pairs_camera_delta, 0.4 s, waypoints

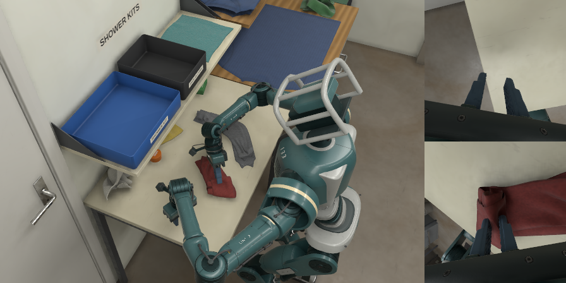R 25 150 1760, 14 92 36, -23 -32 92, 14. L -113 274 1568, -5 61 79, 76 -49 42, 30. Base. Camera 2255, -1 -65 -76

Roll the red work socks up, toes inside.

R: position x=+2 y=+9 z=-5 rotation rx=-16.1 ry=+3.5 rz=-2.9 grip=-1 | L: position x=+0 y=+0 z=-1 rotation rx=+0.1 ry=+0.0 rz=+0.0 | base forward=+0 left=+0 turn_left=+0.0
